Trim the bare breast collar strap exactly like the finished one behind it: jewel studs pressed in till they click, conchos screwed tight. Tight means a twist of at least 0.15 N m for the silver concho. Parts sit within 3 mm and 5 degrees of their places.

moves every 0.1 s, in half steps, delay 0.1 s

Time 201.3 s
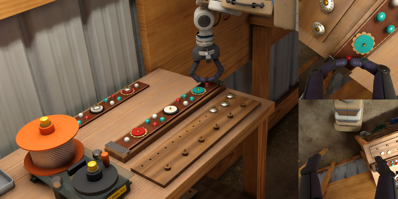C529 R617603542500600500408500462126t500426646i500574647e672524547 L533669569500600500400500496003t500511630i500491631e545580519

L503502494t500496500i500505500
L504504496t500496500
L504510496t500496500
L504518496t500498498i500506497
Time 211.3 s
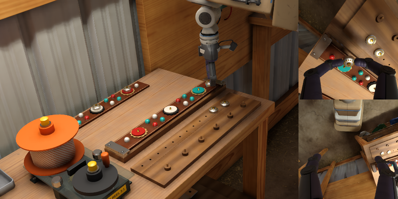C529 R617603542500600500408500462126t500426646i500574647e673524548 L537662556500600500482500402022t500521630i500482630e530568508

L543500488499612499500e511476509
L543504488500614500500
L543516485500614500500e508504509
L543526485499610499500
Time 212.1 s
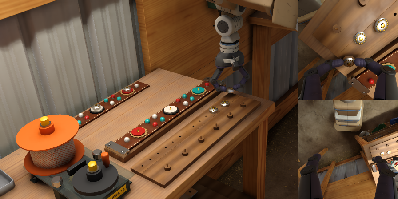C529 R617603542500600500408500462126t500426646i500574647e672524548 L550671552500600500400500495022t500521630i500482630e534569511

L502526496
L503518497
L503512500
L503508500
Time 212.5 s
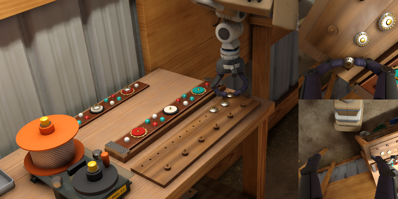C529 R617603542500600500408500462126t500426646i500574647e672524548 L550675552500600499400500496022t500521629i500482630e534572511

hold
hold
L501506499500500500500t500498500i500502501
Lt500500501i500501500
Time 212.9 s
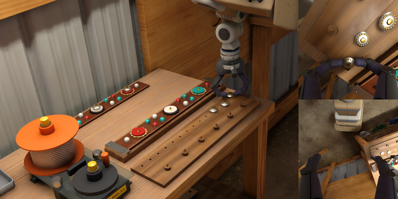C529 R617603542500600500408500462126t500426646i500574647e672524548 L550675552500600500400500496022t500521628i500482629e534573511

L504506499t500502500i500498500
Lt500505501i500496501
Lt500507501i500492501
Lt500507501i500491501
Lt500506502i500493501
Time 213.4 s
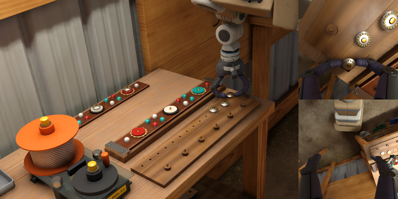C529 R617603542500600500408500462126t500426646i500574647e672524548 L550677552500600500400500496032t500526629i500477629e534573512

hold
Li500498501
Li500500501
L500490497i500501501
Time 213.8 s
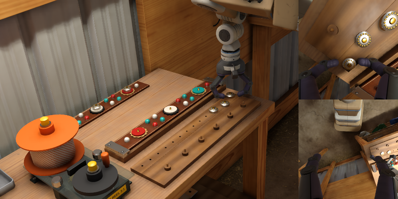C529 R617603542500600500408500462126t500426646i500574647e672524548 L551676552500600500400500496041t500529630i500472630e534573512

L500474497
L503458500t500498500i500501500
L504450507
L504460507
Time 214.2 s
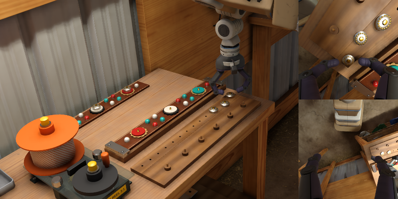C529 R617603542500600500408500462126t500426646i500574647e672524548 L550670552500600500400500495039t500529631i500473631e533569511

L504476504
hold
hold
hold
hold
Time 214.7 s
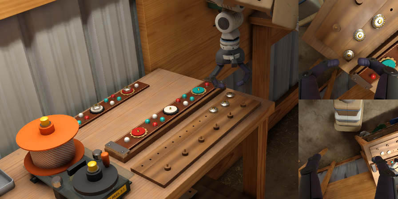C529 R617603542500600500408500462126t500426646i500574647e672524548 L550667553500600500400500495039t500528631i500473631e533567511

hold
L503498500
hold
L501498499
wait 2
L503516497
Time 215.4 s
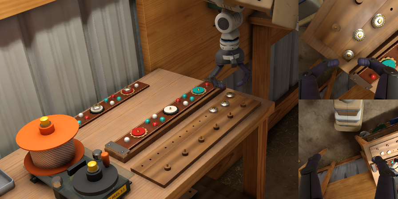C529 R617603542500600500408500462126t500426646i500574647e672524548 L550667553500600500400500496039t500528631i500473631e533568511

L501536499
L503540497
L501528499t500495500i500505500
L501518499
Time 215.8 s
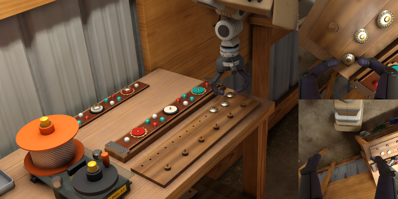C529 R617603542500600500408500462126t500426646i500574647e672524548 L550675553500600499400500496037t500527631i500474631e534573512

L501512499i500505500
L504506499t500497500i500505500
Lt500498500i500505500
Lt500497500i500505500
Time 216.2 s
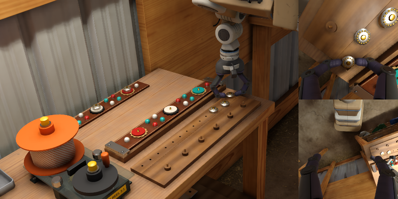C529 R617603542500600500408500462126t500426646i500574647e672524548 L550676553500600500400500495027t500523630i500479631e535574512

Lt500501499i500501499
Lt500499499i500504498
hold
Li500504499
Lt500498500
hold
L503492497
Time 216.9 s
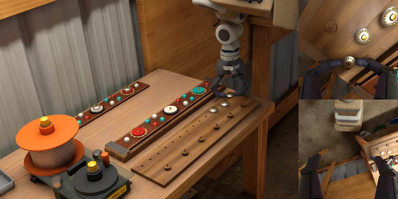C529 R617603542500600500408500462126t500426646i500574647e672524548 L550677553500600500400500495026t500523629i500480630e535574512

L501484499500498500500
L500466500500488500500
L497448500500470500500e492472494
L490440501500436500500e491472490
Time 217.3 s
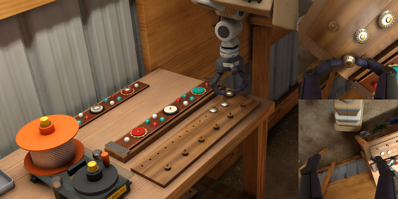C529 R617603542500600500408500462126t500426646i500574647e672524548 L550671554500600500401500486026t500523630i500480630e533571511

L481442503500406500500e489480488
L471456507500388500500e491496490
L464474508500386500500e490506492
L461490508499384501500
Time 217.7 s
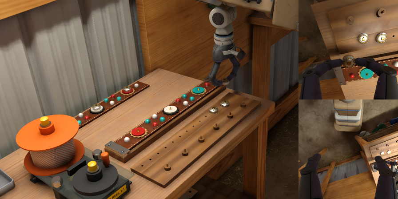C529 R617603542500600500408500462126t500426646i500574647e672524548 L544663555501600500435501424026t500523630i500480630e531568508

L461496508499386501500
L463496507499386501500e501514504
L463496507501388501500e501508501
L461496508501386501500e503510506
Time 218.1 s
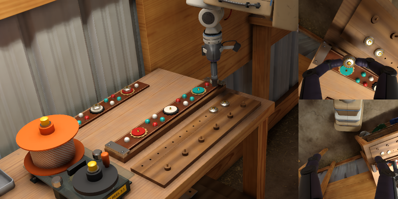C529 R617603542500600500408500462126t500426646i500574647e673524547 L536663557500600500509500400026t500523630i500480630e530571508

L461496508501386501500e507506507
L463498507501388501500e508510512
L464496508501390501500e512514513
Re499504499 L470496506500402500500e515518513
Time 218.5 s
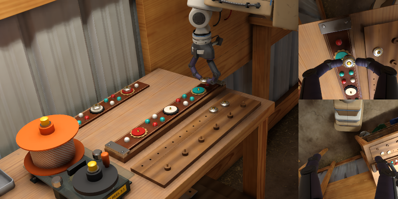C529 R617603542500600500408500462126t500426646i500574647e672523548 L527662559500600500577500437026t500523630i500480630e531573509

L480498502499424501500e515516516
L490496501500456503500
hold
hold
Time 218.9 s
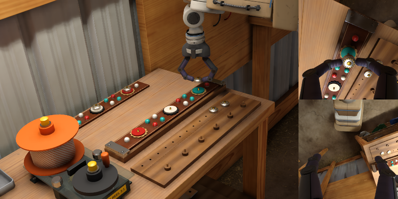C529 R617603542500600500408500462126t500426646i500574647e673524548 L524662560500600500595500468026t500523630i500480630e532575510

hold
hold
Lt500497499i500504499
L504496496
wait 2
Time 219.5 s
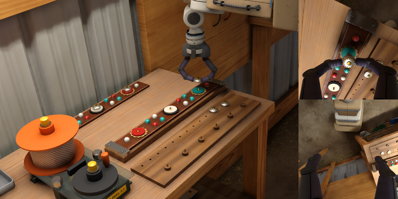C529 R617603542500600500408500462126t500426646i500574647e673524548 L524662560500600500595500468026t500523630i500480630e532575510

hold
L506510497
L504526499
L504530499
L503522497
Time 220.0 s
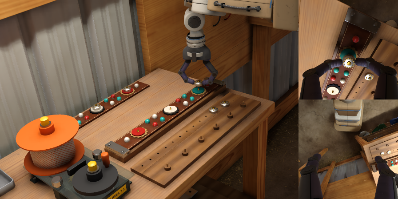C529 R617603542500600500408500462126t500426646i500574647e673524548 L524667560500600500595500468026t500523630i500480630e533578511

L504516496
L503510497
L503504497
hold
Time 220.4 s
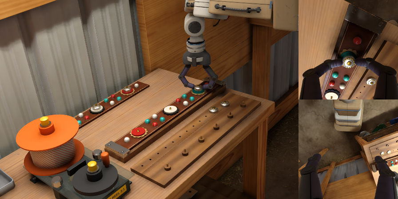C529 R617603542500600500408500462126t500426646i500574647e673524548 L524670560500600500595500468025t500523630i500481630e534579511

hold
L504476496
L504456496
L504452496i500505498
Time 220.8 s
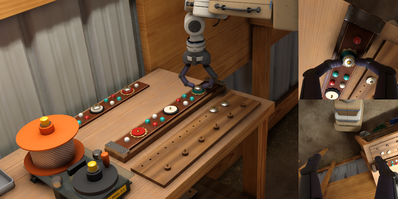C529 R617603542500600500408500462126t500426646i500574647e672524548 L524666560500600500595500468021t500521629i500483629e533577510

L503468494t500498500
L503484494i500502500
Lt500496501i500503502
Lt500496501
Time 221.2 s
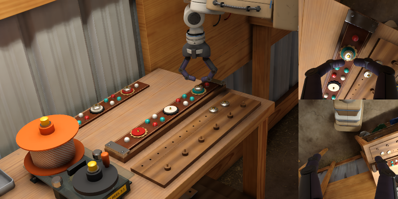C529 R617603542500600500408500462126t500426646i500574647e673524548 L524662560500600500595500468016t500519629i500486629e532575510

Lt500496501i500503502
Lt500496500i500505500
Lt500496500i500505500
Lt500496500i500505500
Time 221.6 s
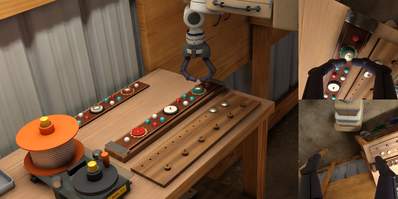C529 R617603542500600500408500462126t500426646i500574647e673524548 L524662560500600500595500468006t500513630i500491631e532575510

Lt500496500i500505500
Lt500505500i500491500
L504498499t500516501i500481500
L504502499
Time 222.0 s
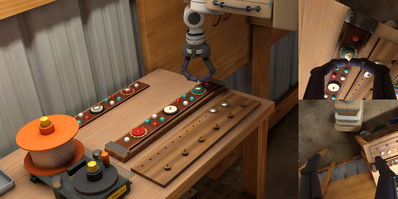C529 R617603542500600500408500462126t500426646i500574647e673524548 L524662560500600500595500468015t500517631i500486631e532575510

L504504499
L503506497
L503506497
L503508497t500500499
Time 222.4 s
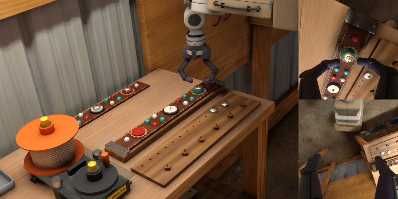C529 R617603542500600500408500462126t500426646i500574647e673524548 L524664560500600500595500468036t500527631i500474631e533576510

L503510497
L503512497
L503512497
L504514496
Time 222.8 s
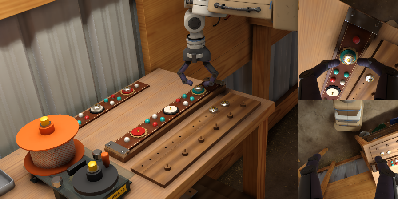C529 R617603542500600500408500462126t500426646i500574647e673524548 L524667560500600500595500468036t500527630i500474631e533578511

L504512496
L503510497t500494500i500505500
L503504497
Li500505500
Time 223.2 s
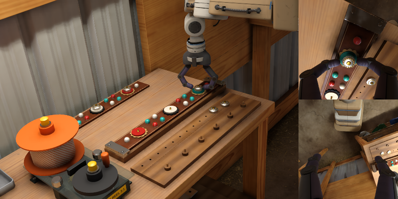C529 R617603542500600500408500462126t500426646i500574647e673524548 L524670560500600500595500468029t500523630i500477631e534580511

Lt500502500i500505500
Li500501499
Lt500499498i500504497
Lt500495498i500508496
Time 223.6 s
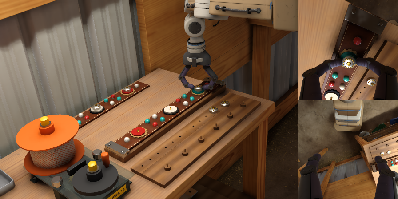C529 R617603542500600500408500462126t500426646i500574647e672524548 L524670560500600500595500468027t500524630i500480630e534580511

Lt500494497i500510495
L504496496i500509496
Lt500494498i500510496
L504496496500508500500
L504496496500546500500
L504496496500590500500
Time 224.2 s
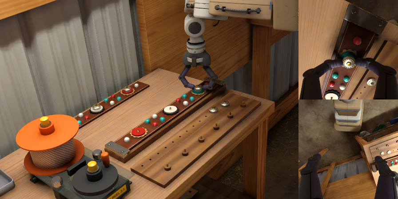C529 R617603542500600500408500462126t500426646i500574647e673524548 L524670560500600500593500463024t500522629i500481630e534580511

L506496497500616500500
L504496496500620500500
L504496496500620500500e505478509
L503496497499620499500
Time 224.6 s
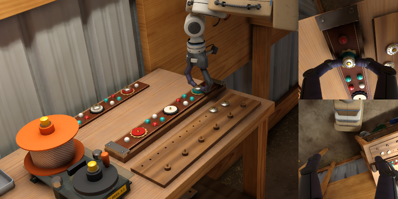C529 R617603542500600500408500462126t500426646i500574647e673524548 L524670560500600500540500408024t500522630i500481630e534576511

L503496497500620500500e507492507
L503496497500618500500
L503496497500622500500e506504503
L503496497500618500500
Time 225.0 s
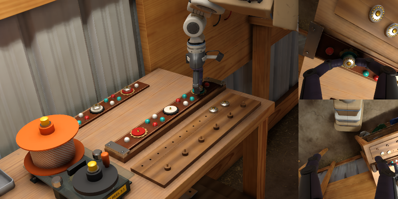C529 R617603542500600500408500462126t500426646i500574647e672524547 L524670560500600500458500409024t500522630i500481630e534574512

L503496497500622500500e504508504
L503496497500622500500
L503498497500620500500e504508504
L503496497500620500500e503510506
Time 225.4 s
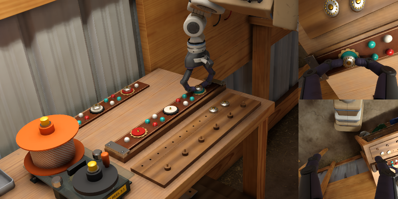C529 R617603542500600500408500462126t500426646i500574647e672524548 L524670560500600500404500472024t500522630i500481630e534574512

L503496497500622500500
L503496497500622500500e504502504
L503496497500620500500
L503498497500620500500e503506506
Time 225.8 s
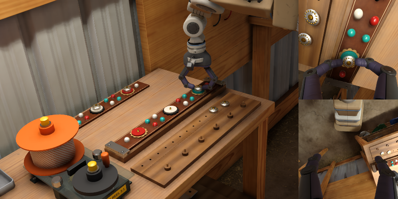C529 R617603542500600500408500462126t500426646i500574647e672524548 L524670560500600500415500553024t500522630i500481630e534574511

L503496497500622500500e503508506
L503496497500618500500
L504496499500618500500e505504506
L504496499500620500500e506508503
